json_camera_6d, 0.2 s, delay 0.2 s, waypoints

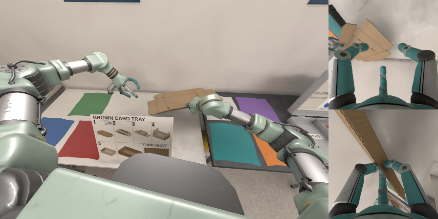R 162 -20 685, -14 -1 99, -71 70 -9, 0, tips 0 -7 146, 7 5 146, -6 1 146. L -191 -105 696, 53 54 65, -85 34 41, 76, tips 0 46 147, 40 -23 147, -40 -23 147. Base. Head 12 50. Camera 1504, 0 -64 -77
{"right": {"position": [0.162, -0.020, 0.685], "rotation": [0.693, 0.714, 0.105, -0.708, 0.700, -0.091], "gripper": 0.000, "thumb": [0.000, -0.007, 0.146], "index": [0.007, 0.005, 0.146], "middle": [-0.006, 0.001, 0.146]}, "left": {"position": [-0.191, -0.105, 0.696], "rotation": [0.005, 0.769, -0.640, -0.846, 0.345, 0.408], "gripper": 0.076, "thumb": [0.000, 0.046, 0.147], "index": [0.040, -0.023, 0.147], "middle": [-0.040, -0.023, 0.147]}, "base": [0.000, 0.000, 0.000], "head": [0.208, 0.873]}

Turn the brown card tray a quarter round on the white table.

{"right": {"position": [0.229, -0.008, 0.674], "rotation": [0.745, 0.644, 0.175, -0.627, 0.765, -0.146], "gripper": 0.036, "thumb": [0.000, 0.018, 0.128], "index": [-0.023, -0.018, 0.117], "middle": [0.026, -0.015, 0.116]}, "left": {"position": [-0.184, -0.102, 0.697], "rotation": [0.004, 0.769, -0.639, -0.845, 0.344, 0.408], "gripper": 0.077, "thumb": [0.000, 0.047, 0.146], "index": [0.039, -0.023, 0.146], "middle": [-0.040, -0.023, 0.146]}, "base": [0.000, 0.000, -0.001], "head": [0.206, 0.872]}
